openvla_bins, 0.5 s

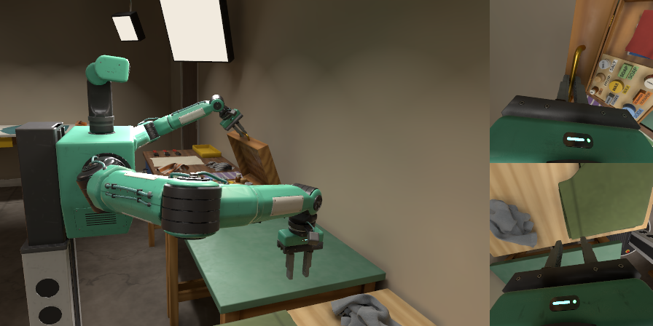R 141 293 968, -4 97 24, -95 4 -32, 36. L -9 -153 1867, 61 67 42, -70 70 -9, 10. Base. Camera 648, 3 -97 -24

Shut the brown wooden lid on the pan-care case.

128 128 128 128 128 128 84 87 148 118 129 129 124 20 128 128 128
